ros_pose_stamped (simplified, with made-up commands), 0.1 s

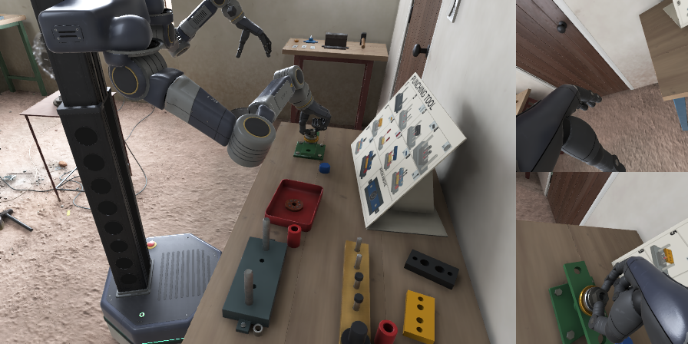R 566 -42 889, 0 0 -100, 95 32 0, 8, tips 19 30 106, 18 63 108, 7 44 64, -10 40 58, -22 40 52. L 425 336 1053, 0 0 -100, -100 0 0, 96, tips 15 12 123, 21 -106 124, 4 -106 125, -13 -107 122, -28 -104 102. Base. Camera 228 -1031 1425, 13 82 -55, 99 -15 0
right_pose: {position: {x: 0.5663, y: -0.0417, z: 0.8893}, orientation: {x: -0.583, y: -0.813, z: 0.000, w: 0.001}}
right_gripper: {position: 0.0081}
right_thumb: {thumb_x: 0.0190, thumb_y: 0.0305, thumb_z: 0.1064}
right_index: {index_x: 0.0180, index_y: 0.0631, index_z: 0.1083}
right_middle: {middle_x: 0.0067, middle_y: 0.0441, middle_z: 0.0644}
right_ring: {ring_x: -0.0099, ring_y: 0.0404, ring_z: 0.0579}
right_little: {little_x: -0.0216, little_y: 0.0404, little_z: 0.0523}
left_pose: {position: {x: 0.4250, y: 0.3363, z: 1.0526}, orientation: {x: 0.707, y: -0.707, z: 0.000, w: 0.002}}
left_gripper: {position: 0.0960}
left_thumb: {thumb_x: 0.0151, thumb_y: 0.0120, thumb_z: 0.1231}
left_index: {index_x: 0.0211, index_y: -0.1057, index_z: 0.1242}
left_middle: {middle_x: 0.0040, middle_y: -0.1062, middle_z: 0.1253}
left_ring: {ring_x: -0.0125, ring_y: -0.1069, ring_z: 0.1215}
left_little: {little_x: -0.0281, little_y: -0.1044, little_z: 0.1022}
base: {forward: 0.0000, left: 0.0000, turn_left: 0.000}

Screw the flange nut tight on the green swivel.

right_pose: {position: {x: 0.5650, y: -0.0400, z: 0.8877}, orientation: {x: -0.742, y: -0.670, z: -0.001, w: 0.001}}
right_gripper: {position: 0.0000}
right_thumb: {thumb_x: 0.0190, thumb_y: 0.0479, thumb_z: 0.0965}
right_index: {index_x: 0.0218, index_y: 0.0436, index_z: 0.0963}
right_middle: {middle_x: 0.0067, middle_y: 0.0451, middle_z: 0.0631}
right_ring: {ring_x: -0.0099, ring_y: 0.0410, ring_z: 0.0568}
right_little: {little_x: -0.0213, little_y: 0.0406, little_z: 0.0516}
left_pose: {position: {x: 0.4252, y: 0.3366, z: 1.0524}, orientation: {x: 0.707, y: -0.707, z: -0.001, w: 0.001}}
base: {forward: 0.0001, left: 0.0001, turn_left: 0.000}
